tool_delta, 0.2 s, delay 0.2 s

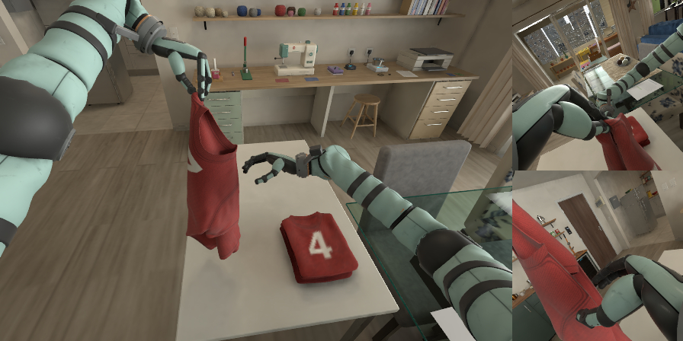R -8 380 448, -82 21 -54, -55 0 84, 44, tips 12 11 104, 18 67 105, 3 68 105. L -109 171 434, 23 91 -33, -96 16 -24, 0, tips 13 -35 105, 18 -42 105, 4 -39 105. Base. Head -8 38. Camera 739, 0 64 77, 100 0 0

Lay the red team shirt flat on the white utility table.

R493507510512501498501t500500500i500500500 L502501502499501502500t507459471i495529481m501514491 B500500500
